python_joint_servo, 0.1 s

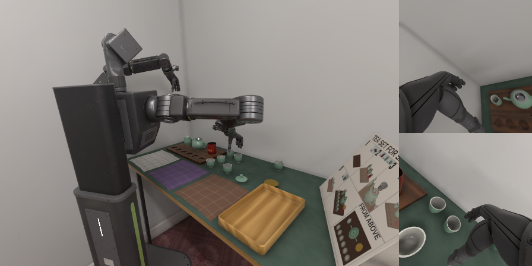R joints 65 90 -87 124 38 -64 86, 425 -421 101, 0 0 -100, 83 -56 0, 78, tips 12 -6 104, 20 85 105, 5 85 105, -8 33 55, -18 33 50. L joints 126 12 -99 76 91 -81 64, 568 -18 439, 0 0 -100, -100 0 0, 81, tips 13 10 103, 18 -89 104, 3 -90 105, -11 -90 102, -24 -88 86. Torso joints 688. Base. Camera -581 -550 483, 91 31 -27, 30 -95 -6
right.servo_j([1.126, 1.566, -1.513, 2.170, 0.655, -1.120, 1.505])
right.gripper.move(0.078)
right.move_thumb(0.012, -0.006, 0.104)
right.move_index(0.020, 0.085, 0.105)
right.move_middle(0.005, 0.085, 0.105)
right.move_ring(-0.008, 0.033, 0.055)
right.move_little(-0.018, 0.033, 0.050)
left.servo_j([2.195, 0.203, -1.724, 1.329, 1.589, -1.413, 1.125])
left.gripper.move(0.081)
left.move_thumb(0.013, 0.010, 0.103)
left.move_index(0.018, -0.089, 0.104)
left.move_middle(0.003, -0.090, 0.105)
left.move_ring(-0.011, -0.090, 0.102)
left.move_little(-0.024, -0.088, 0.086)
torso.move(0.688)
base.move(0.000, 0.000, 0.000)

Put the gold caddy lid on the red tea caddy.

right.servo_j([1.077, 1.714, -1.547, 2.160, 0.635, -1.023, 1.561])
right.move_thumb(0.013, -0.005, 0.104)
right.move_little(-0.017, 0.033, 0.050)
